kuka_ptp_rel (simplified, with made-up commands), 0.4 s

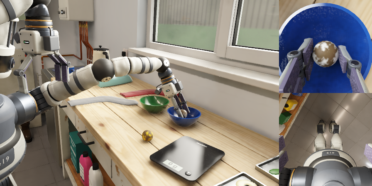R joints 169 1 86 62 -34 -112 72, 280 28 260, 0 0 -100, 0 -100 0, 120. L joints 142 13 -66 53 72 -72 -69, 548 531 52, 47 0 -88, -9 -99 -5, 40. Torso joints 390. Camera 750 -404 439, -38 87 -31, 91 41 3

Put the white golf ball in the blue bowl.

L: PTP_REL {A1 -1.30, A2 0.22, A3 1.25, A4 0.29, A5 0.45, A6 1.62, A7 -0.38}
L: GRIP(55.3)
